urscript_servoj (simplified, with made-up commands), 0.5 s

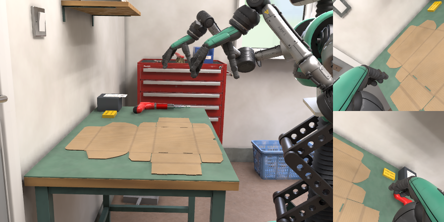R joints 75 14 -47 90 31 -101 46, 595 -29 1036, 0 0 -100, 100 0 0, 96, tips 15 -12 123, 21 106 124, 4 106 125, -13 107 122, -28 104 102. L joints 11 59 33 131 67 -102 21, 398 376 1055, 0 0 -100, -100 0 0, 96, tips 15 12 123, 21 -106 124, 4 -106 125, -13 -107 122, -28 -104 102. Torso joints 234. Base. Camera 310 1298 1152, 24 -95 -22, -97 -25 2
right: servoj([1.3129, 0.2437, -0.8222, 1.5663, 0.5468, -1.7596, 0.8043])
right: rq_move(0)
right: set_thumb([0.015, -0.012, 0.123])
right: set_index([0.021, 0.106, 0.124])
right: set_middle([0.004, 0.106, 0.125])
right: set_ring([-0.013, 0.107, 0.122])
right: set_little([-0.028, 0.104, 0.102])
left: servoj([0.1833, 1.0309, 0.5789, 2.2835, 1.1774, -1.7884, 0.3642])
left: rq_move(0)
left: set_thumb([0.015, 0.012, 0.123])
left: set_index([0.021, -0.106, 0.124])
left: set_middle([0.004, -0.106, 0.125])
left: set_ring([-0.013, -0.107, 0.122])
left: set_little([-0.028, -0.104, 0.102])
set_torso([0.234])
set_base([0.000, 0.000, 0.0000])

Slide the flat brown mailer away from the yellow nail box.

right: servoj([1.3101, 0.2492, -0.8188, 1.5710, 0.5491, -1.7589, 0.8030])
left: servoj([0.1876, 1.0361, 0.5731, 2.2876, 1.1788, -1.7887, 0.3723])
set_base([-0.013, 0.080, -0.0079])
